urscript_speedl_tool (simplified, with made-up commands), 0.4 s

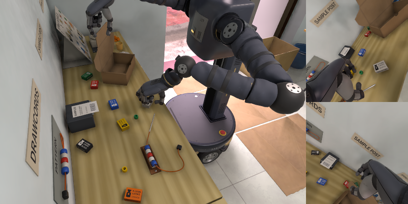R -195 327 738, 0 100 0, -95 0 -30, 21, tips 15 22 124, 15 72 125, 6 44 75, -10 40 66, -21 39 59. L -7 550 583, -8 99 -6, 99 7 -15, 19, tips 17 -23 107, 17 -70 107, 6 -44 74, -10 -41 64, -22 -40 58. Base. Camera 628, 1 68 73, 100 -1 0

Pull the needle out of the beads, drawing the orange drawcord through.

right: speedl(in_tool([0.000, 0.000, 0.000, 0.00, 0.00, 0.00]), a=5)
right: rq_move(200)
right: set_thumb([0.000, 0.000, 0.000])
right: set_index([0.000, 0.000, 0.000])
right: set_middle([0.000, 0.000, 0.000])
right: set_ring([0.000, 0.000, 0.000])
right: set_little([0.000, 0.000, 0.000])
left: speedl(in_tool([-0.001, -0.001, -0.009, 0.00, 0.00, 0.00]), a=5)
left: rq_move(205)
left: set_thumb([0.000, 0.000, 0.000])
left: set_index([0.000, 0.000, 0.000])
left: set_middle([0.000, 0.000, 0.000])
left: set_ring([0.000, 0.000, 0.002])
left: set_little([-0.001, 0.003, 0.002])
set_base([0.000, 0.000, 0.000])
